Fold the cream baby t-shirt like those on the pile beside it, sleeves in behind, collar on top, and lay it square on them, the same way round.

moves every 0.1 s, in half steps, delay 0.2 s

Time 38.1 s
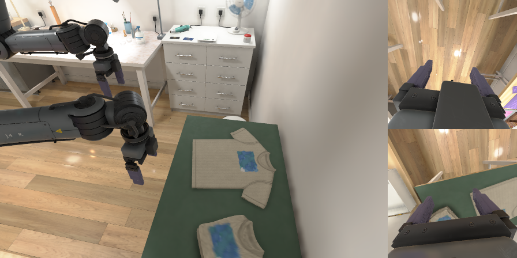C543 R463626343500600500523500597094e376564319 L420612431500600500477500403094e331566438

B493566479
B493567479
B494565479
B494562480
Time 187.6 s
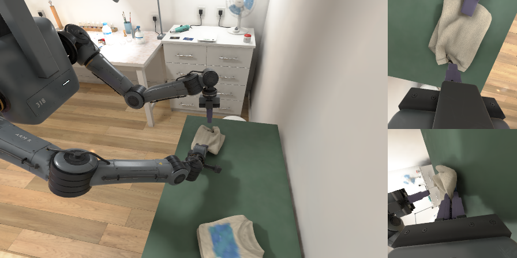C543 R511675401528545585486589457008e425605321 L517664434503598479401506515000e430638451

L497504494507512496500
L498504496504510496500
L500502497503510497500
hold
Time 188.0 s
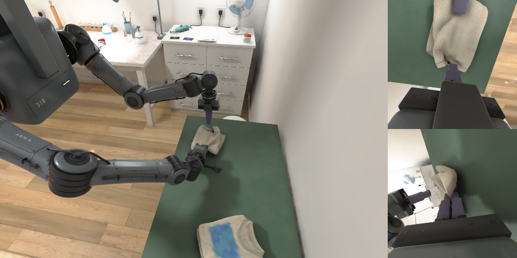C543 R511675401528545585486589457008e425605321 L517666433504599483404508527000e429639452

hold
L500500500
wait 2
L499506499501500501500
L497512497503500500500
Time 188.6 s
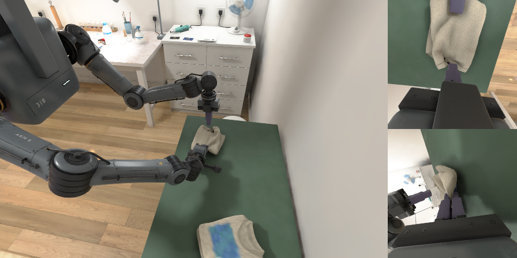C543 R511675401528545585486589457008e425605321 L517666432504599484405509530000e429639452

L496518496504500498500
L494524497506500500500
L496528496506500500500
L498530496506500500500
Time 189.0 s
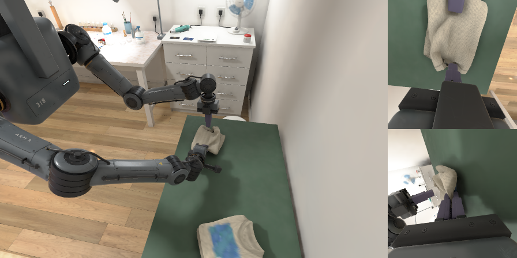C543 R511675401528545585486589457008e425605321 L516670432504599487405508530000e428641452

L498532496
L500532497
L500526497
L500520497500500500513
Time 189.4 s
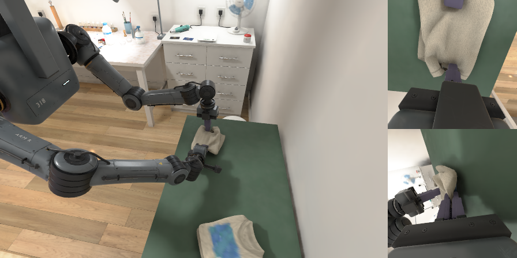C543 R511675401528545585486589457008e425605321 L516676431504599490405507531000e427642452

L499512499
hold
hold
hold
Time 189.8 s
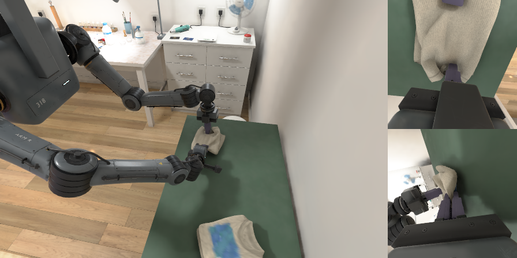C543 R511675402528545585486589457008e425605321 L516679431504599490405507531000e426642452

hold
L500504500500500500510
L503504500
L506504497499500501510
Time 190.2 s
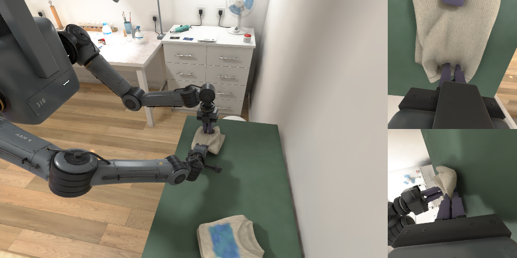C543 R511675401528545585486589457008e425605321 L516679430505599490405508531022e426642452

L508502497
L511504497501500501512
L511504497
L511502497500500500511
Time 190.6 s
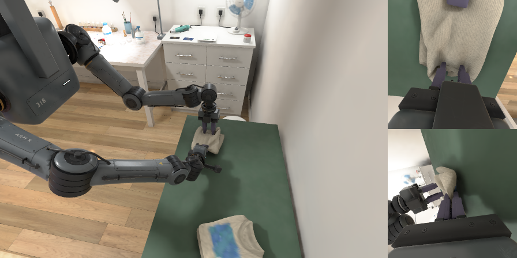C543 R511675402528545585486589457008e425605321 L518679430504599490405507531043e428640452

L511502497
L510504496500500500510
L511502497
L511502497500500500506
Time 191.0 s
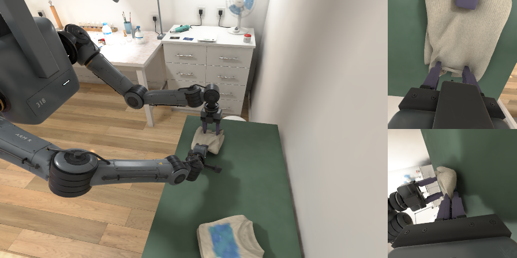C543 R511675402528545585486589457008e425605321 L521678429504599490405507531063e431638451

L511502497
L508502497
L508502497
L508500497
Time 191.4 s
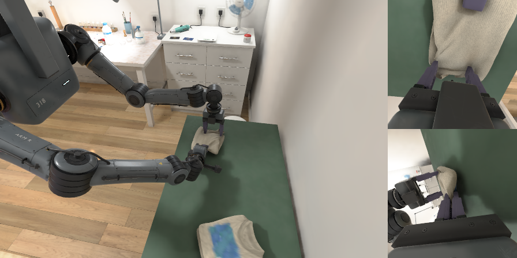C543 R511675402528545585486589457008e425605321 L523678428503599490405506531069e433635450

L506494500
L503486500
L500476500
L500468500
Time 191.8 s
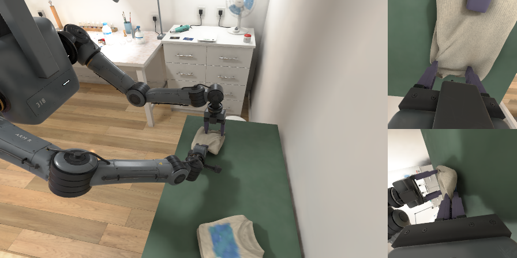C543 R511675401528545585486589457008e425605321 L524677428503599490405506531069e434634450

L500464503
L500464506
L499466507
L499468507
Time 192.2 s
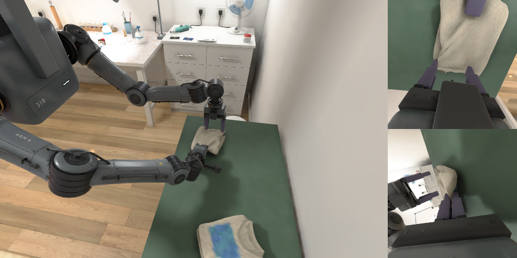C543 R511675401528545585486589457008e425605321 L524670428504599490405507531069e434633450

L499474507
L499480507
L499490504
hold
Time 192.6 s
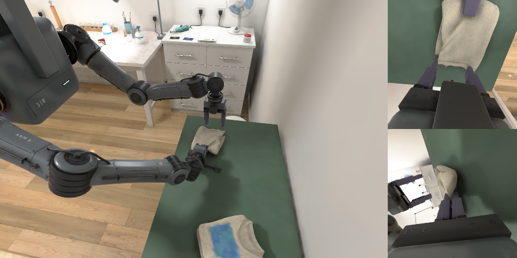C543 R511675401528545585486589457008e425605321 L523664430504599490405507531069e435633451

hold
L500490508500500494500
L503478520498500487500
L504470531497498483500
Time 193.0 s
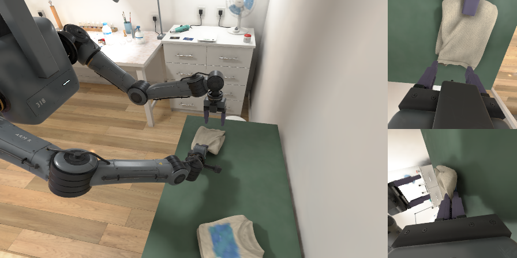C543 R511675401528545585486589457008e425605321 L523662431505599490405508531069e435633452

L502466541495498479500
L503464549495498476500
L500464555497498475500
L499464559496498472500
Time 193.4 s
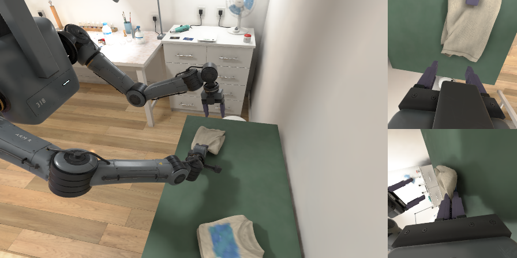C543 R511675401528545585486589457008e425605321 L524655439521597487407524529069e430639455

L496468565496500472500
L492472567497500475500
L490474565497500477500
L489480564497500477500
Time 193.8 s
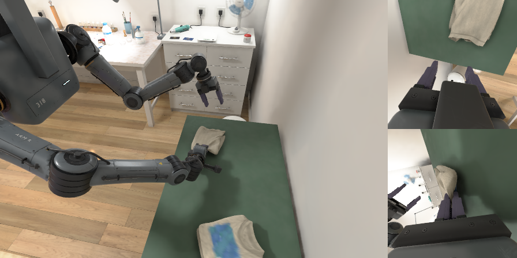C543 R511675401528545585486589457008e425605321 L523648453540590484414543527069e424645457

L487486557498500479500
L488490547498498484500
L491492536500498489500
L496494521
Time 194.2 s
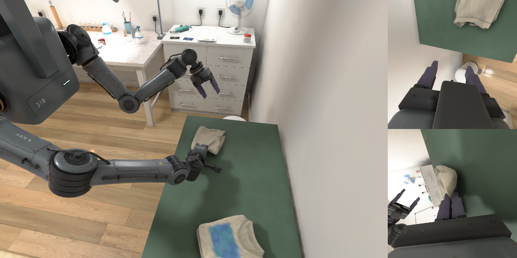C543 R511675401528545585486589457008e425605321 L521644466553582482422557526069e419648454

hold
L500500500500500500500
hold
R500498500
R502492504496500502500
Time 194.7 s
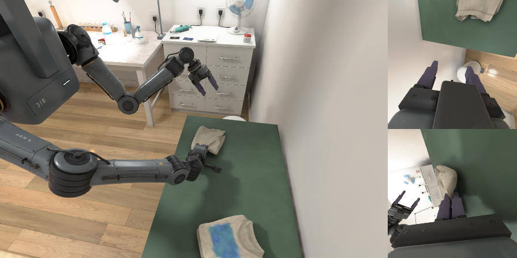C543 R511675401528545585486589457008e425605321 L520643469556581482423559526069e418648453

R502484507490502502500
R503480508487502502500
R503478508487502502500
R503476511486500503500
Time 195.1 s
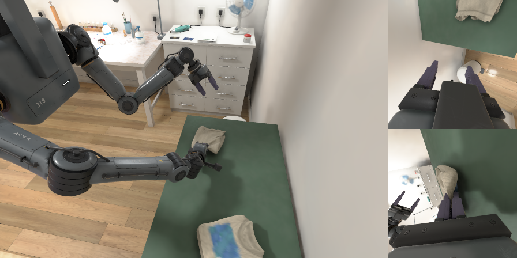C543 R511673403528549582485587453008e426601320 L520643469556581482423559526069e418648453

R503472511485502505500
R503470511485502505500
R502470510483502503500
R503468508482502505500
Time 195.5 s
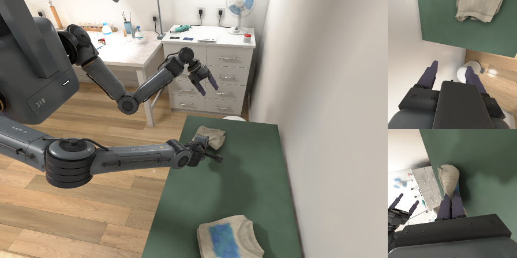C543 R512667405528558576482581444008e429592322 L520643469556581482423559526069e418648453

R504464507482502505500
R502462507480502503500
R500462506477502503500
R501458501476500502500
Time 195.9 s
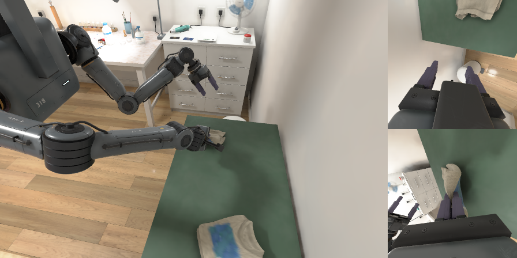C543 R513660406527569567478572434008e431582325 L520643469556581482423559526069e418648453

R501454501476496499500
R501452501476494499500
R500448500473494499500
R500446500473496499500
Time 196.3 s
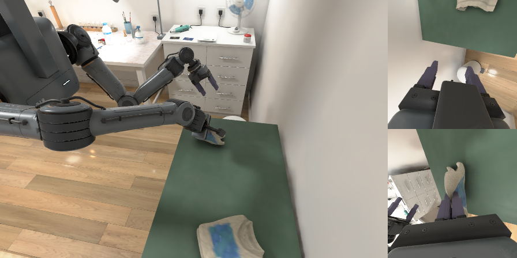C543 R513650407526580554479560423008e432570332 L520643469556581482423559526069e418648453

R501446499472496498500
R500448497472494498500
R500450497470494499500
R501458496470494499500
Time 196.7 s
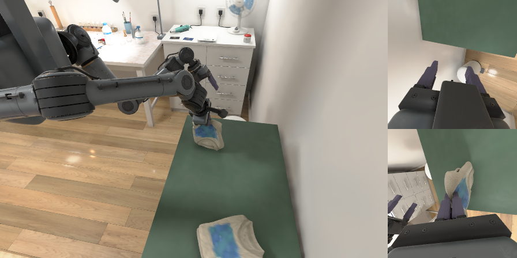C543 R513639407525589538482543411008e431557343 L520643469556581482423559526069e418648453

R501464496469492498500
R501470490472484498500
R502474483477476498500
R508478472477472498500
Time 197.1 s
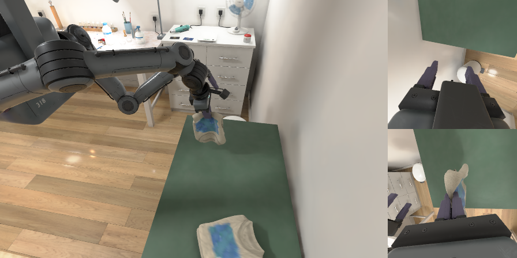C543 R513630406524595519488522403008e428550358 L520643469556581482423559526069e418648453

R510478463477470498500e495502528
R513480457477470498500
R516482449477470498500
R517482442476470499500e498502514
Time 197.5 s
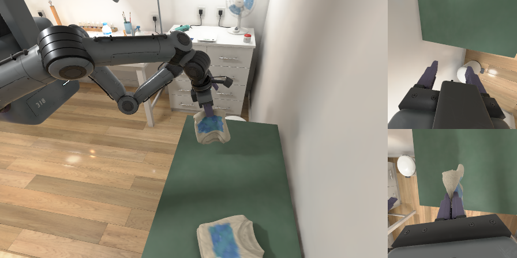C543 R515625399523597508510505401008e427549363 L520644469556581482423559526069e418649453

R520484436476470499500e500506511
R521488437477470498500e502504504
R521488434477470498500e503508500 L500502500
R521488434477470498500e507520501
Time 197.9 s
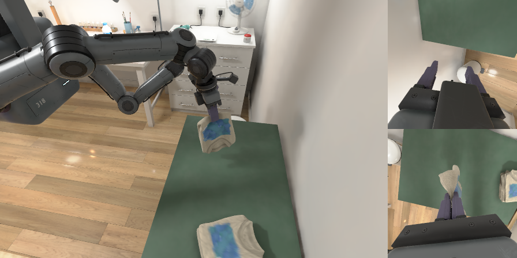C543 R519621386523597496532488406008e427550365 L520643469556581482423559526069e418648453

R521490440477468498500e508526500
R521492443482468496500e507508481
R520492447489470495500e505490457
R521490449490470493500e502482446
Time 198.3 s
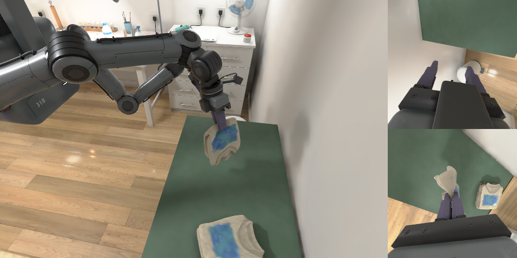C543 R523619372527595486553473419007e428553363 L520644469556581482423559526069e418648453

R523492450491468492500e503484445
R521492451493468493500e501488443
R521492451494470494500e497490442
R521492451496470493500e499494443
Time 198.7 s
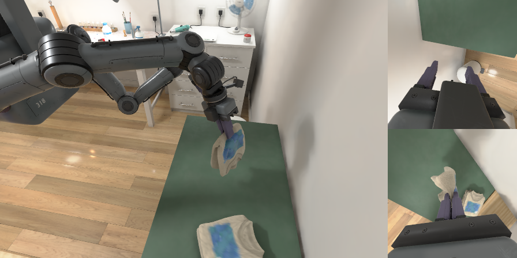C543 R528617361535593486568465436007e429550352 L520644469556581482423559526069e418648453

R521494451494470492500e500498445
R520496450493472493500e499504449
R519496451494472494500e499504455
R519496451494472494500e498508456
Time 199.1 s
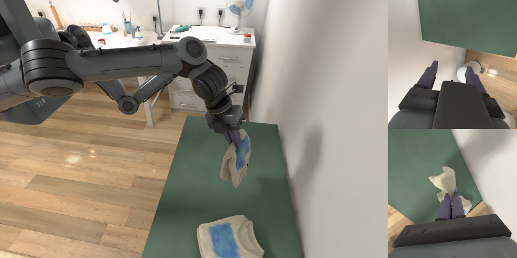C543 R532615350542590491579459455007e428549340 L520643469556581482423559525069e418648453

R519496451496472493500e499510458
R519498451496474493500e498512462
R517498453494476494500e498512470
R517500453494480494500e498512473
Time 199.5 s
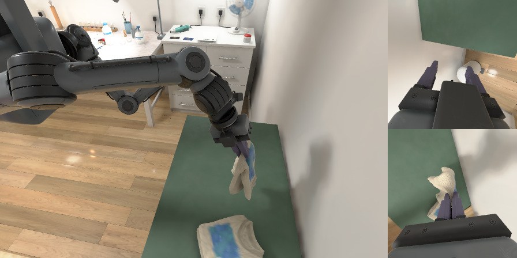C543 R536615339547588497585453474007e428552331 L520644469556581482423559526069e418648453

R516500454497482494500
R514502453497482494500
R514504453497484494500
R513504454497484494500
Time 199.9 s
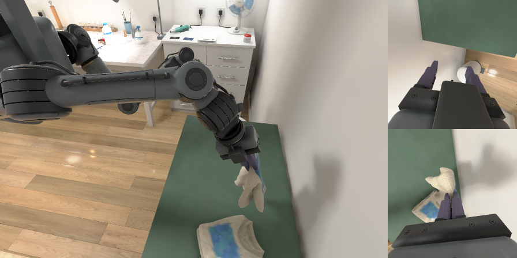C543 R539615328551586501586449489007e427554326 L520644469556581482423559526069e418648453

R512504459496484496500
R512502459496486496500
R512504462497486494500
R512506462497486494500
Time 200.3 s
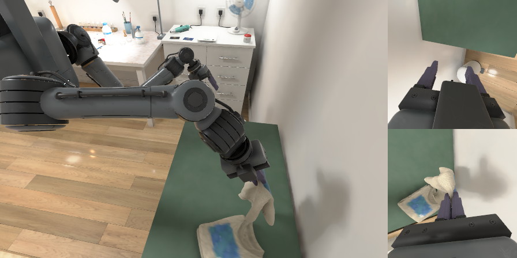C543 R542616319553584505584446501007e428557323 L520644469556581482423559526069e418648453

R510504463496488496500
R509504470497490497500
R509504473498490496500
R508504472498490496500
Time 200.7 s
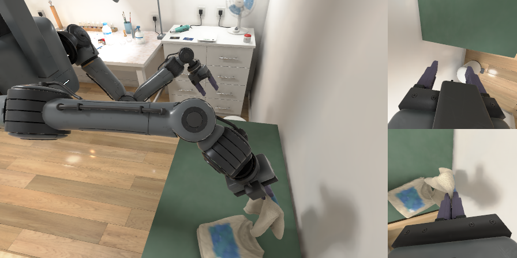C543 R544617310555583508582444510007e429562323 L520644469556581482423559526069e418648453

R506504473497492497500
R505502486499496499500
hold
hold
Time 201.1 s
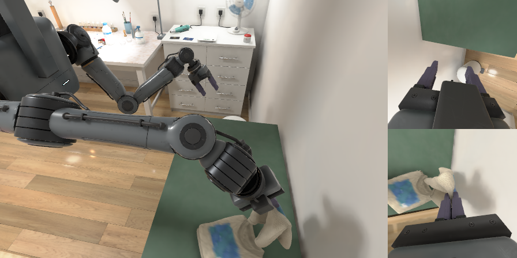C543 R545618305556582511580443516007e430568324 L520644469556581482423559526069e418648453

hold
hold
hold
hold
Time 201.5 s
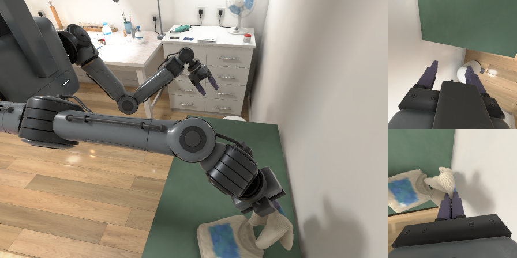C543 R546618305556582511580442516007e430568324 L520644469556581482423559526069e418648453

hold
hold
hold
hold
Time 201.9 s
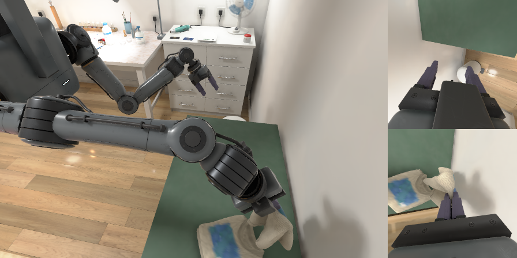C543 R546618305556582511580442516007e430568324 L520644469556581482423559526069e418648453

hold
hold
hold
hold
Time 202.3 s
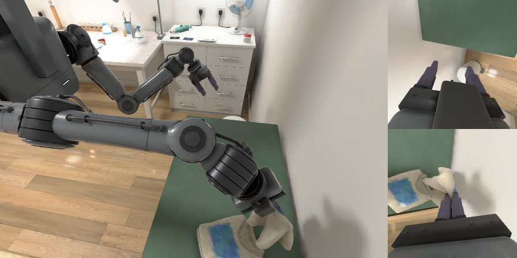C543 R546618305556582511580442516007e430568324 L520644469556581482423559526069e418648453

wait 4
R506502500500500497500
R511506503501500493500
R516508504503498491500
R517510502503498489500
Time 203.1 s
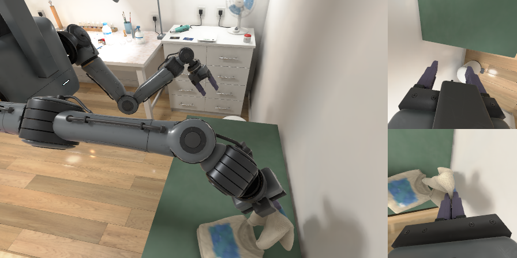C543 R547618305558580511579441515007e430568323 L520644469556581482423559526069e418648453

R516512504503500489500
R514512502501500487500
R513516501502500486500
R510516501504500484500
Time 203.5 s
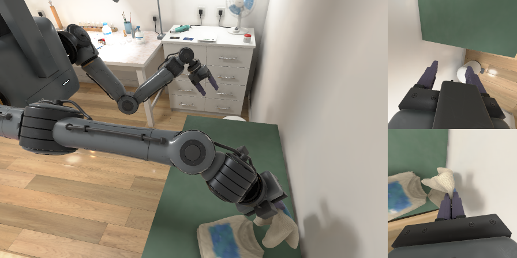C543 R550621306565575513574434515007e429570320 L520644469556581482423559526069e418648453

R507518501502500486500
R504520501503500489500
R501524501503500489500
R500526500503500489500
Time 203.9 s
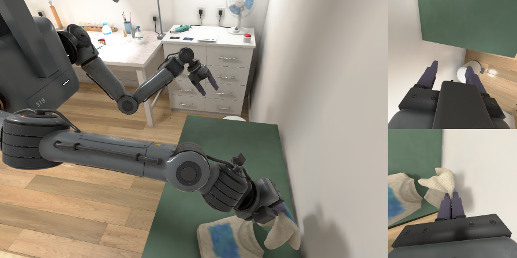C543 R552625306572568514567427513007e426570312 L520644469556581482423559526069e418648453

R496526499501500490500
R493524499501498493500
R487524496503498494500
R483522495503500494500
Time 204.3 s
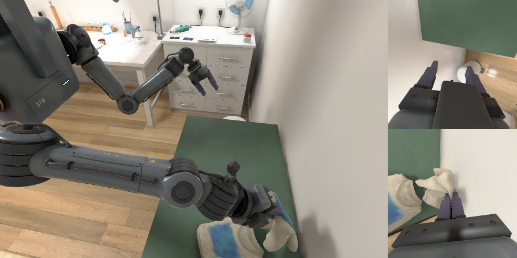C543 R551631306576563515561422513007e423572306 L520644469556581482423559526069e418648453

R477520495
R476516496500500497500
R477514495500500497500
R480512495
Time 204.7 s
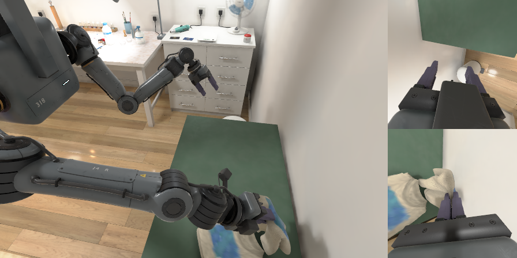C543 R547635305578560515559420512007e418573299 L520644469556581482423559526069e418648453

R489508497501500499500
R497502500
hold
hold
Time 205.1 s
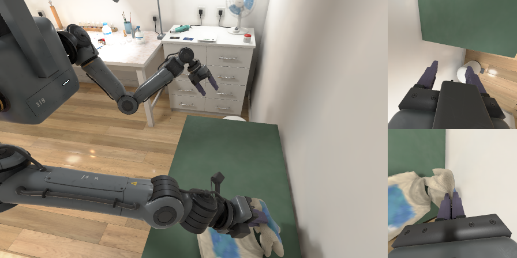C543 R544637304579559516558420511007e416573296 L520644469556581482423559526069e418648453

hold
hold
hold
hold
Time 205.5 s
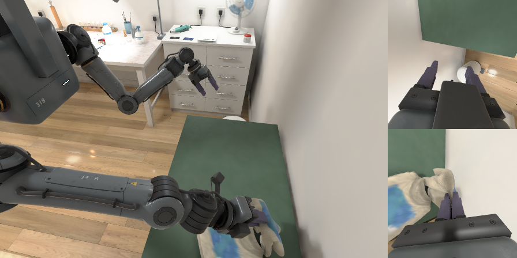C543 R544637304579559516558420511007e416573296 L520644469556581482423559526069e418648453

hold
R494502497
R489504497500500497500
R486506498
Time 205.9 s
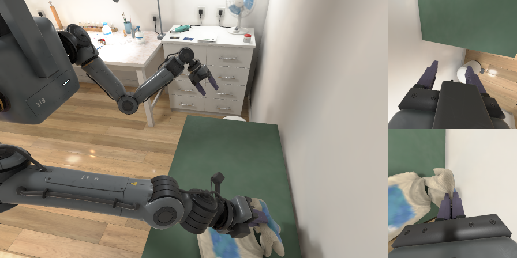C543 R543637304579560516558420511007e416573295 L520644469556581482423559526069e418648453

R486508498
R484508496500500497500
R483508495
R480510495501500499500
